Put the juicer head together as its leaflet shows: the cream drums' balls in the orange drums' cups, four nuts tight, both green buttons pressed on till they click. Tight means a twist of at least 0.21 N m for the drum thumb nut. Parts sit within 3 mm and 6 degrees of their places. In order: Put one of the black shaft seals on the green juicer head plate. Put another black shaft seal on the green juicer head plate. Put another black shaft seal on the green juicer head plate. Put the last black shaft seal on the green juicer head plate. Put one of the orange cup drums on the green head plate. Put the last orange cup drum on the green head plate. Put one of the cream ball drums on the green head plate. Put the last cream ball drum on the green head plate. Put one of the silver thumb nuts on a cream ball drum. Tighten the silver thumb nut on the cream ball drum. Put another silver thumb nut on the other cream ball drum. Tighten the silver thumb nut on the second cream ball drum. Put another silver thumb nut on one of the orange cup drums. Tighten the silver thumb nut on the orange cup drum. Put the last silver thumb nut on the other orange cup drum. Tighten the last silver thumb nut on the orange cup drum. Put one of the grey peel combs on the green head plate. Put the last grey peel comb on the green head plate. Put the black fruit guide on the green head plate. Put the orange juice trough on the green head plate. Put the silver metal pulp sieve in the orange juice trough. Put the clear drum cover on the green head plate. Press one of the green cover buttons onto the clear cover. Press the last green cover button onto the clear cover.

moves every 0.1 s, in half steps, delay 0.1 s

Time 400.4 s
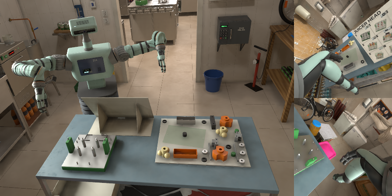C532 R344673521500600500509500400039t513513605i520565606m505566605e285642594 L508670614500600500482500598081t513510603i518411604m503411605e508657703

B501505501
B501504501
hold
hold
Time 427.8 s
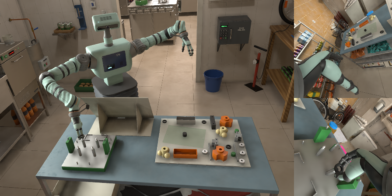C532 R384722517500600501521501402025t512520604i520557605m505558605e325661589 L558670670500600500452500588081t513510603i518411604m503411605e530657755

hold
R498502501
R496506499
R498510499
R499512502
R498514501
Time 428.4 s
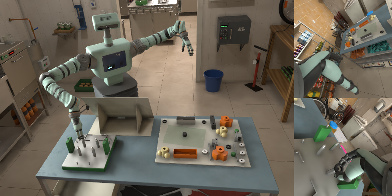C532 R383724517500600501521501402025t512520604i520557605m505558605e325662589 L558670670500600500452500588081t513510603i518411604m503411605e530657755

R498514501
R499516502
R499516502
R498518501
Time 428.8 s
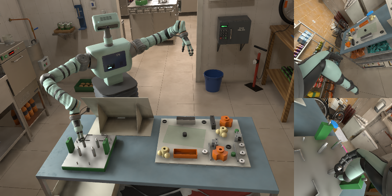C532 R383727517500600501521501402025t512520604i520557605m505558605e325664588 L558670670500600500452500588081t513510603i518411604m503411605e530657755

R498522501
R499528502
R499532502
R498530501
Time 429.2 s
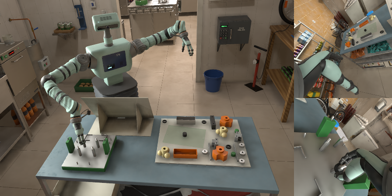C532 R383732517500600501521501402025t512520604i520557605m505558605e326667588 L558670670500600500452500588081t513510603i518411604m503411605e530657755

R498528501
R499520502
R499512502
R499508502
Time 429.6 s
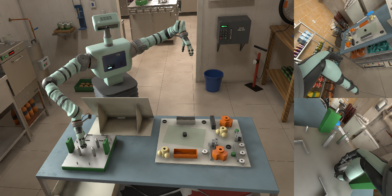C532 R383740517501600501521501402025t512520604i520557605m505558605e327670588 L558670670500600500452500588081t513510603i518411604m503411605e530657755

R499504502
hold
hold
R498498501t501502500i500498500
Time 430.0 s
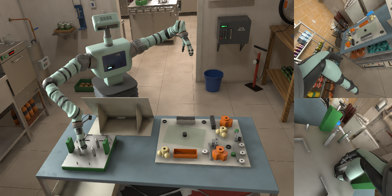C532 R383741517500600501521501402025t512520604i520557605m505558605e327671587 L558670670500600500452500588081t513510603i518411604m503411605e530657755

Rt500501500i500499500
Rt500499500i500501500m500501500
Rt500499500i500502500m500502500
R499498502t500498500i500503500m500503500
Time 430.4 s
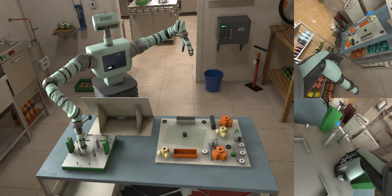C532 R383741517500600501521501402026t512519605i520558606m505558605e327671588 L558670670500600500452500588081t513510603i518411604m503411605e530657755

Rt500497500i500503500m500503500
Rt500495500i500508500m500505500
Ri500508500
Ri500508500m500504501
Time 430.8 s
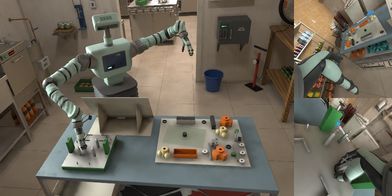C532 R383741517500600501521501402031t512517605i520560605m505561605e327671588 L558670670500600500452500588081t513510603i518411604m503411605e530657755

hold
R499494502
R501472502i500499500m500501500
R508448502501504498500i500497500
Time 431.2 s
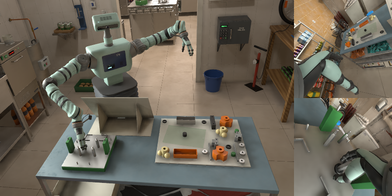C532 R383741517500600501521501402041t512513605i520568605m505565605e327671588 L558670670500600500452500588081t513510603i518411604m503411605e530657755

R524428503500508500500
R543418505500510500500
R565424505500512500500
R582436504499514502500
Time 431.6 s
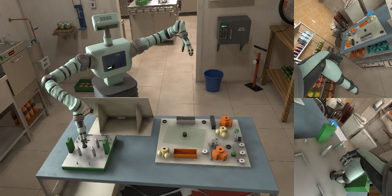C532 R389727517501600501516501401040t512513605i520566605m505565605e329665586 L558669670500600500452500588081t513510603i518411604m503411605e530657755

R593448505499514502500
R598458507500514500500
R598464507500514500500
R598464507498514499500
